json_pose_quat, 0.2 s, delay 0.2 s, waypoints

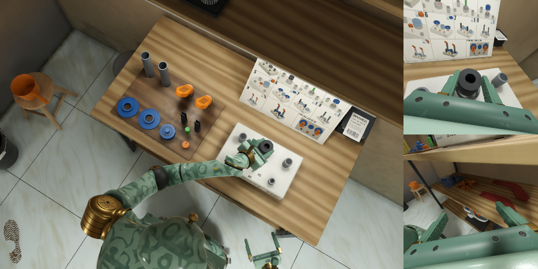R 287 -258 702, 68 63 -37, 70 -71 5, 110. L 592 -85 942, 78 -34 -53, -40 -92 0, 49. Base. Camera 144 -47 2266, 26 15 -95, 51 -86 0
{"right": {"position": [0.287, -0.258, 0.702], "rotation": [0.192, -0.762, -0.326, -0.525], "gripper": 0.110}, "left": {"position": [0.592, -0.085, 0.942], "rotation": [0.099, 0.857, -0.180, 0.474], "gripper": 0.049}, "base": [0.000, 0.000, 0.000]}

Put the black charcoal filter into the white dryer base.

{"left": {"position": [0.589, -0.085, 0.940], "rotation": [0.102, 0.852, -0.178, 0.481], "gripper": 0.039}, "base": [0.000, 0.000, -0.001]}
